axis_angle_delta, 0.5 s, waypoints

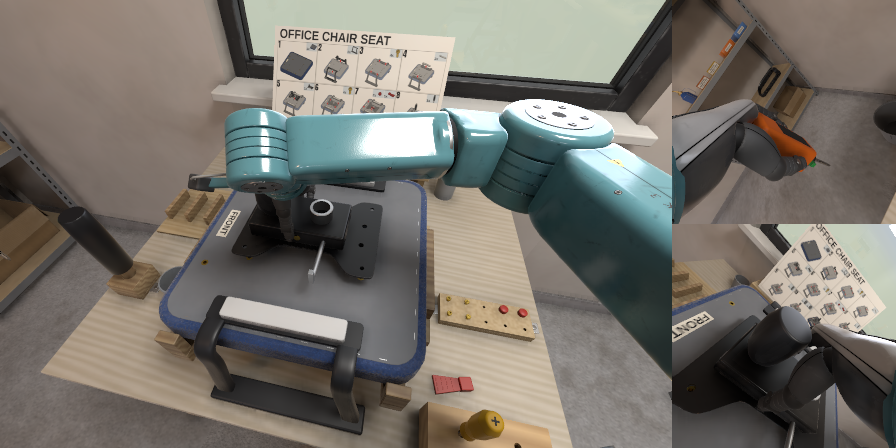R 510 6 275, -1 -1 -100, 94 -35 -1, 77, tips 16 2 125, 24 95 126, 7 95 125. L 584 599 299, -2 5 -100, -67 -74 -2, 35, tips 22 -21 124, 23 -72 126, 7 -69 125. Base. Camera 154 -11 642, 66 -9 -75, -14 -99 0

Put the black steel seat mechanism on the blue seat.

right position: 0.1 0.0 -0.5; rotation: -0.94 -0.02 -0.35 1.4; gripper: 6.2; thumb: 0.2 4.7 -0.9; index: -0.2 -2.5 0.0; middle: -0.1 -2.4 -0.4
left position: -0.1 0.0 0.2; rotation: 0.00 -1.00 -0.05 0.1; gripper: 2.0; thumb: 0.1 -4.2 -1.8; index: -0.2 2.4 -0.7; middle: -0.1 1.8 -0.8
